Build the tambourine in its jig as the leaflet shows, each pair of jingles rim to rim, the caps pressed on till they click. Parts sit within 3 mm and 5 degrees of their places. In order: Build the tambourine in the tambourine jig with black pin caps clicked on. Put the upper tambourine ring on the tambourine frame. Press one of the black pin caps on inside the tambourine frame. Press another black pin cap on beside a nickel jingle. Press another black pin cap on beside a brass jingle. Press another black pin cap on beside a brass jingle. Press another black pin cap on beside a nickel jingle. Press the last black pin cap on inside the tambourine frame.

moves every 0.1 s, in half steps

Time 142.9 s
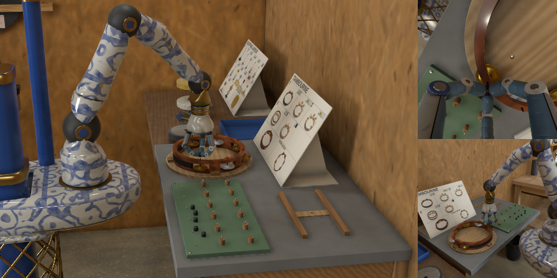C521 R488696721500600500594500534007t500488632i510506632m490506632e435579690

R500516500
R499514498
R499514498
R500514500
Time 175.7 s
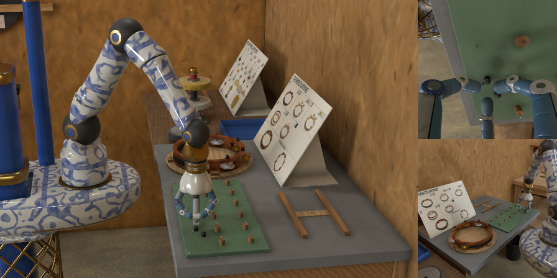C521 R486704623499600500588501453022t500481633i516509633m484509632e441584658

R498534501
R498528501
R500520500
hold
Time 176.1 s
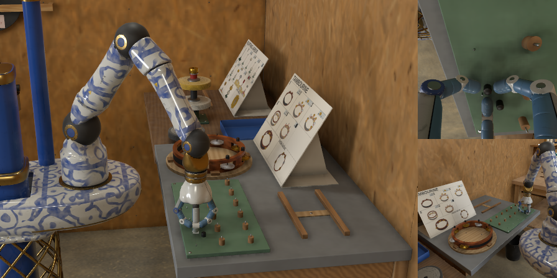C521 R486710623499600500588501453022t500481633i516509633m484509632e444586656

R500502500
hold
Rt500506500i496498500m504498500
hold
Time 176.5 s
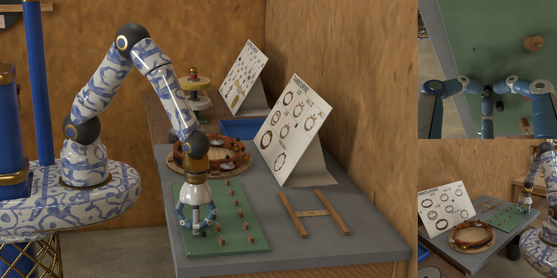C521 R486710623500600500588500453017t500484633i515509633m485509633e444586656

Rt500505500i496497500m504497500
Rt500504500i496497500m504497500
Rt500504500i496497500m504497500
Rt500500499i499500499m501500499
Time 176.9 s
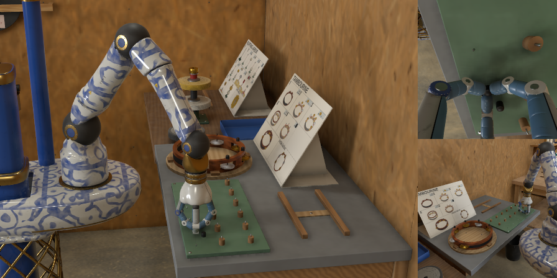C521 R486710623500600500588500453009t500488633i511506634m489506633e444586656

Rt500501498i497499497m503499497
Rt500504496i494497495m506497495
Ri493496495m507496495
hold
